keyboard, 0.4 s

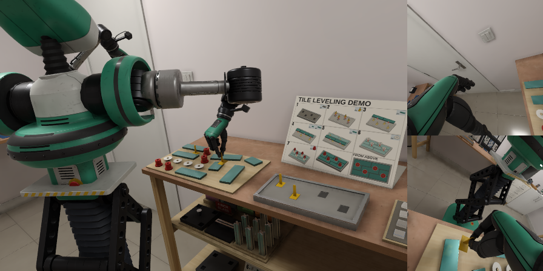R 6 435 1006, 4 100 -3, -82 2 -57, 0, tips 15 40 124, 16 52 126, 6 44 63, -10 42 56, -22 41 52. L -380 118 1343, 0 100 0, -18 0 -98, 96, tips 15 12 123, 21 -106 124, 4 -106 125, -13 -107 122, -28 -104 102. Base. Camera 1412, -4 33 94, 99 13 0

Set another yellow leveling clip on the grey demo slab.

R> d36 r2 s18 e25 l2
